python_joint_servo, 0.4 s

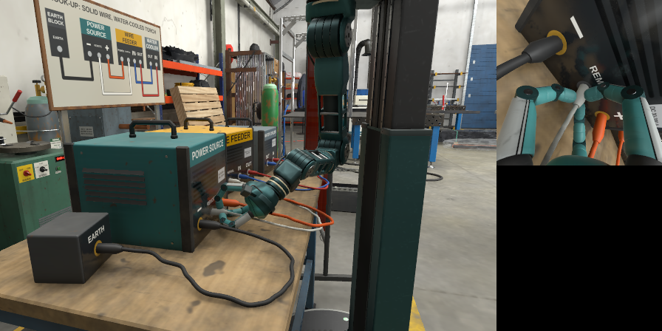R joints -58 -21 119 -26 -51 117, 375 171 48, 90 -18 -40, 2 -89 46, 13, tips 0 -14 135, 15 9 135, -12 7 136. Torso joints 666. Base. Camera 273 939 344, 3 -98 -22, -100 -3 -1
arm.servo_j([-1.021, -0.362, 2.078, -0.459, -0.895, 2.038])
arm.gripper.move(0.013)
arm.move_thumb(0.000, -0.014, 0.135)
arm.move_index(0.015, 0.009, 0.135)
arm.move_middle(-0.012, 0.007, 0.136)
torso.move(0.666)
base.move(0.000, 0.000, 0.000)

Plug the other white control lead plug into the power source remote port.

arm.servo_j([-0.943, -0.345, 2.070, -0.382, -0.874, 1.942])
arm.gripper.move(0.000)
arm.move_thumb(0.000, 0.004, 0.121)
arm.move_index(-0.011, -0.006, 0.111)
arm.move_middle(0.013, -0.007, 0.110)
